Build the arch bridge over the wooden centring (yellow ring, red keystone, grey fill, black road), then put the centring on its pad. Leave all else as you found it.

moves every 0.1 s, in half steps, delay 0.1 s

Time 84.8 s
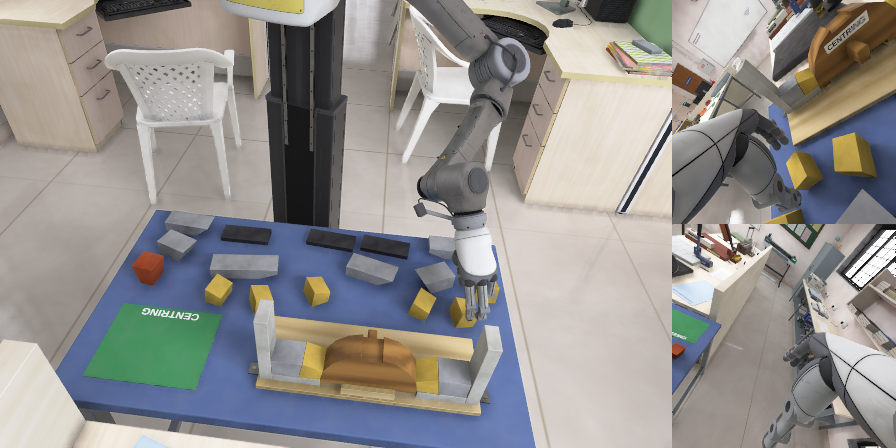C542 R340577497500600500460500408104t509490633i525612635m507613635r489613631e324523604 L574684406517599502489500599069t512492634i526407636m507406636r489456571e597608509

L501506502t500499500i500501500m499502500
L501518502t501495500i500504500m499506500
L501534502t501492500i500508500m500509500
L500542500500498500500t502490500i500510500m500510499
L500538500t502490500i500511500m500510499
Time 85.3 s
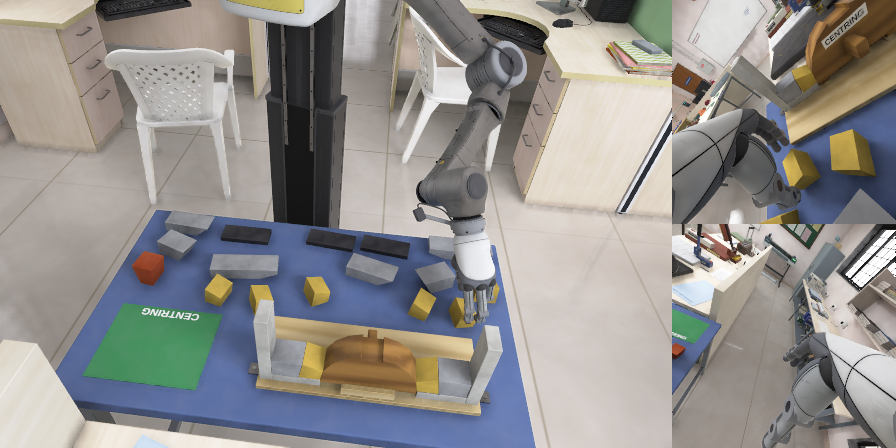C542 R340577497500600500460500408104t509490633i525612635m507613635r489613631e324523604 L575688406517599502489500599060t512487634i526411636m507412636r489456571e595611509

L501526502t502490500i500507500m500506500
Lt500502500i500505500m500505500
Lt500497499i499503499m500502499
L501500502t501488498i499507499m500506498r500500497
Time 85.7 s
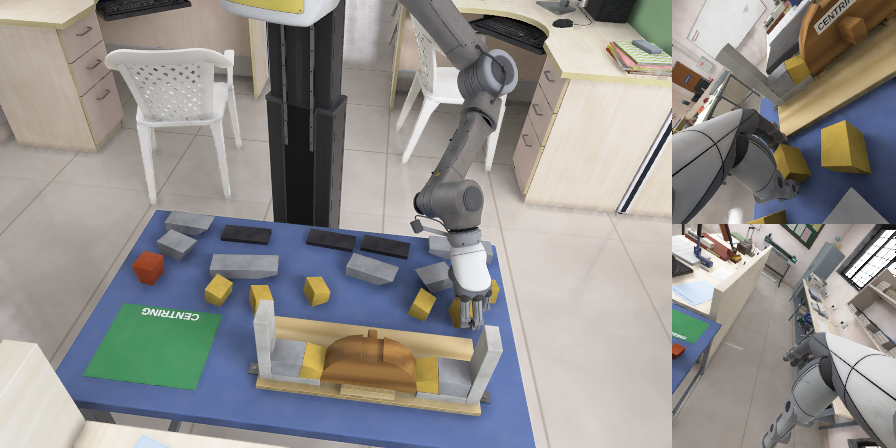C542 R340577497500600500460500408104t509490633i525612635m507613635r489613631e324523604 L574694406517599502488500599045t513481634i526420636m507419636r489456571e592614509

L501500502t502477495i499509498m500508497
Lt502476495i499510498m500509497r500500497
Lt502476495i499512498m499511497r500500497
Lt502477495r500500497
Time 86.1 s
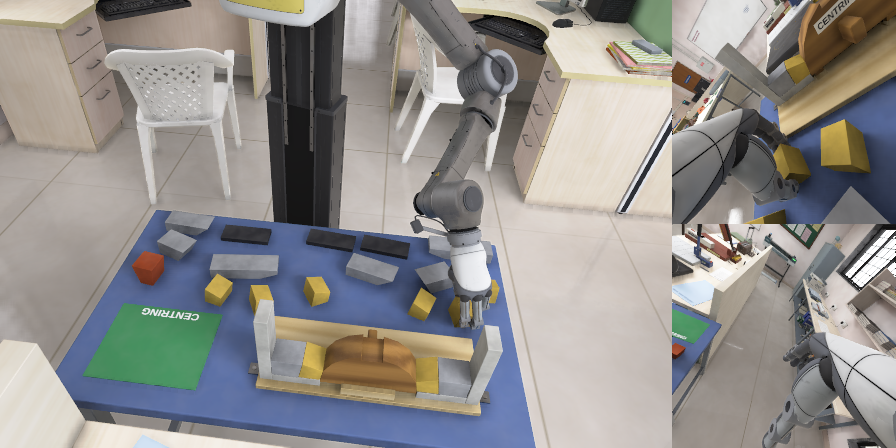C542 R340577497500600500460500408104t509490633i525612635m507613635r489613631e324523604 L574694406517599502488500599042t514479634i526421635m507421635r489456568e592615509

Lt502477495r500500497
Lt502476495m500511497r500499497
L503500501t502476495r500499497
Lt502476495r500499497
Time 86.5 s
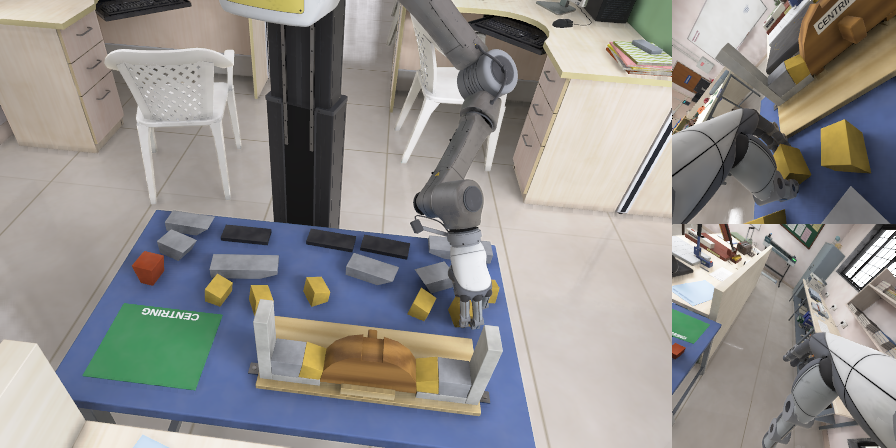C542 R340577497500600500460500408104t509490633i525612635m507613635r489613631e324523604 L574694406517599502488500599042t514480634i526421636m507421635r489456564e592615509

Lt502476495
Lt502476495r500499498
Lt502476495
L500494500t502476495r500498499
L501484502t502476495
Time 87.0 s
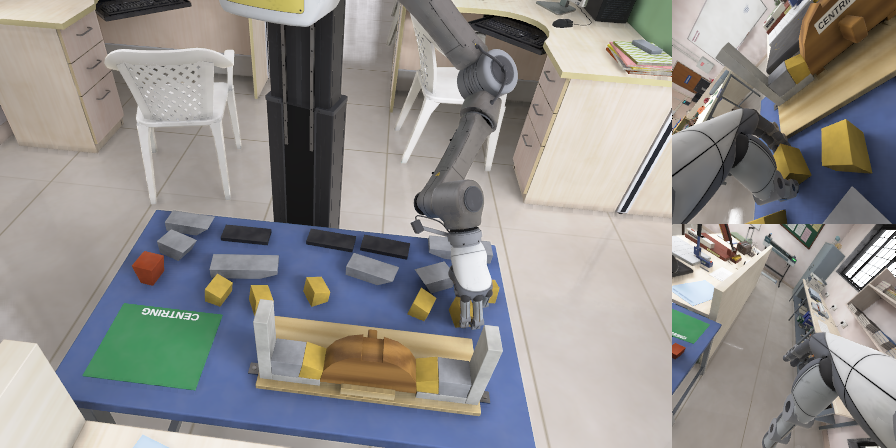C542 R340577497500600500460500408104t509490633i525612635m507613635r489613631e324523604 L575694406517599502488500599042t514480634i526421636m507421635r489454561e592615509

L501466502t501477495i499512497
L499444503t501477495
L489424497499502503500t501477495e531456490
L473410488498504505500t501477495
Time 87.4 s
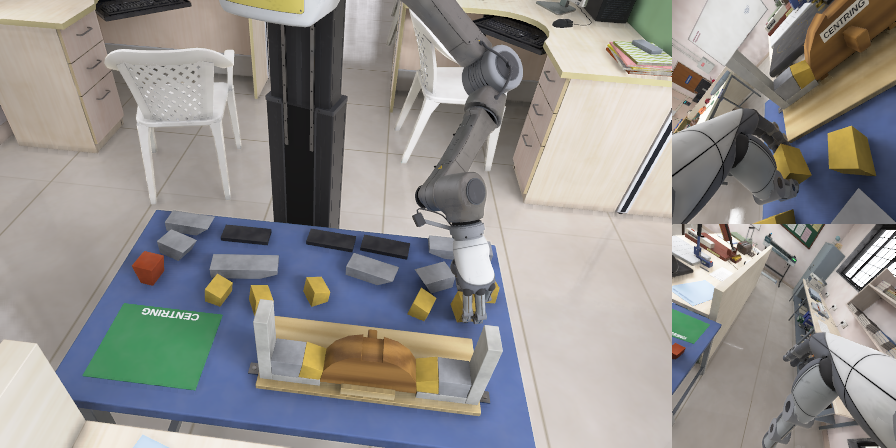C542 R340577497500600500460500408104t509490633i525612635m507613635r489613631e324523604 L575688406517599502488500599042t514479634i526421635m507421635r489453560e595611509

L451414477500506509500t502477495
L431428467501508511500t502477495
L419442460500508512500t502477495
L412450457500506512500t502477495
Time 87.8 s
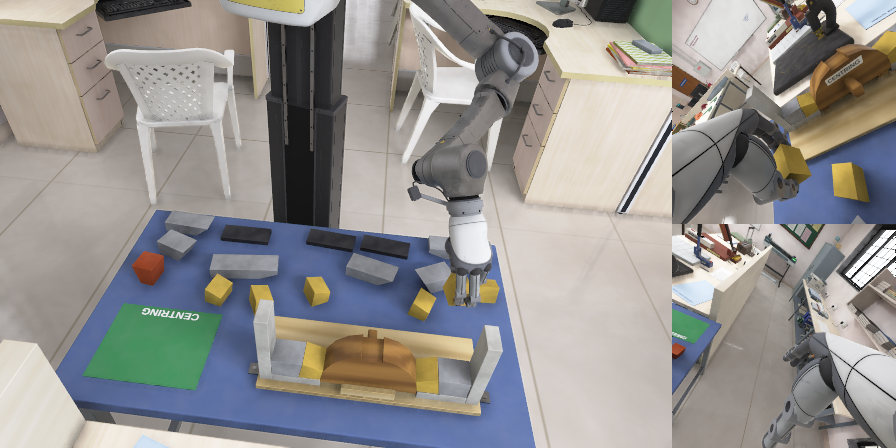C542 R340577497500600500460500408104t509490633i525612635m507613635r489613631e324523604 L565671401511599501492500600042t514479634i526421635m507421635r489453560e598604503

L410456456500506512500t502477495
L410460456500508512500t502477495
L409466459500508512500t502477495
L408468457501508513500t502477495e454508438
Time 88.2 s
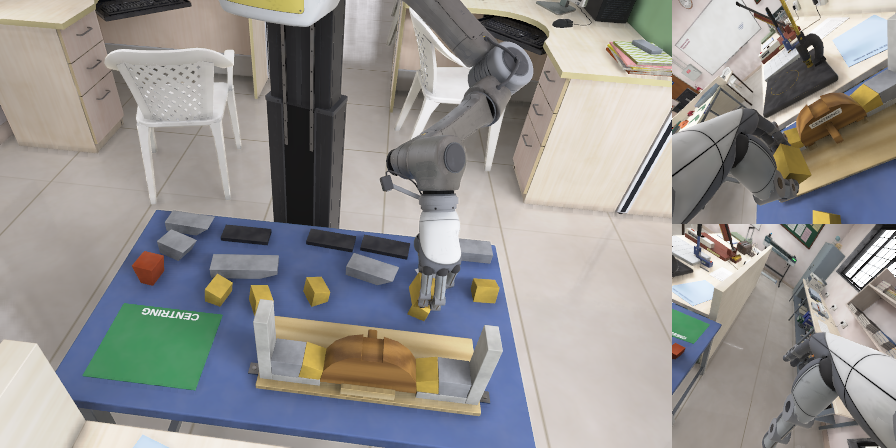C542 R340577497500600500460500408104t509490633i525612635m507613635r489613631e324523604 L545662392503600501497499600042t514479634i526421635m507421635r489453560e591605492

L407472456501508513500t502477495e450508439
L404478455500508512500t502477495e442512441
L404488455500508512500t502477495e435514445
L406498454501508513500t502477495
